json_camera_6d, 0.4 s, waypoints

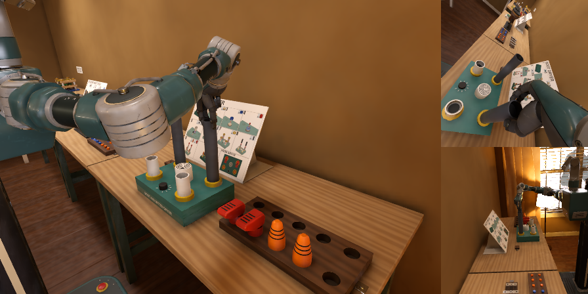R -35 -75 796, 10 92 38, -45 -30 84, 39, tips 16 18 124, 23 71 126, 6 72 125, -10 43 56, -22 42 51. Base. Camera 498, -5 -93 -37
{"arm": {"position": [-0.035, -0.075, 0.796], "rotation": [-0.886, 0.256, -0.386, -0.452, -0.298, 0.841], "gripper": 0.039, "thumb": [0.016, 0.018, 0.124], "index": [0.023, 0.071, 0.126], "middle": [0.006, 0.072, 0.125], "ring": [-0.010, 0.043, 0.056], "little": [-0.022, 0.042, 0.051]}, "base": [0.000, 0.000, 0.000]}

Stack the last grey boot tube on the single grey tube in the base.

{"arm": {"position": [-0.034, -0.113, 0.775], "rotation": [-0.894, 0.249, -0.371, -0.436, -0.303, 0.847], "gripper": 0.058, "thumb": [0.015, 0.008, 0.124], "index": [0.024, 0.084, 0.126], "middle": [0.006, 0.084, 0.125], "ring": [-0.010, 0.041, 0.060], "little": [-0.022, 0.041, 0.054]}, "base": [0.000, 0.000, 0.000]}
